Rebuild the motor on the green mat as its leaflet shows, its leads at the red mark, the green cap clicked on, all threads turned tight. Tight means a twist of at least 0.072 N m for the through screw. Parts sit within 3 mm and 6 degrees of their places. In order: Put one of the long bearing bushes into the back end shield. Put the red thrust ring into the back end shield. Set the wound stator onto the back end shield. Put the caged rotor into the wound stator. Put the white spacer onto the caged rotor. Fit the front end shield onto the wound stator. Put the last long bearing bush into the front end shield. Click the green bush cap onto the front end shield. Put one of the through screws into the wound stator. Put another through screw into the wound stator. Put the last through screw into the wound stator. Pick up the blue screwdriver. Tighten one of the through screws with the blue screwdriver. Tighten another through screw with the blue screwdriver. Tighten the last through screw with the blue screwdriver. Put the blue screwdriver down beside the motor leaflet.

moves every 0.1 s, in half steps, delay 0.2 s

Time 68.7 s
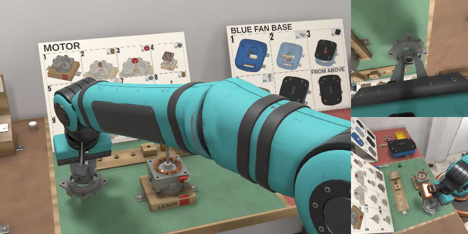C529 R455641441488593534405499469025

R607404497501540498500
R608406498498540499500
R612412503498540499500
R614422510498540499500
R614446527501540498500
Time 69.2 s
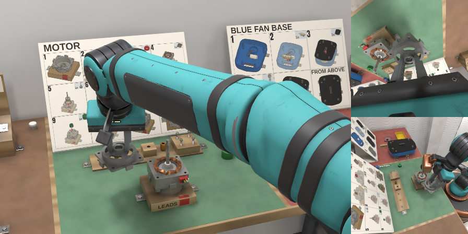C529 R477623441498593535400499496025

R610468543501538498500
R592490548501532498500
R569500541500522497500
R539502524501514498500
R519502511501506498500
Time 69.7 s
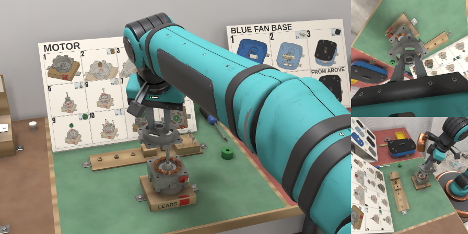C529 R497616448506594535402499521025

hold
hold
hold
hold
R500510497
R500524497
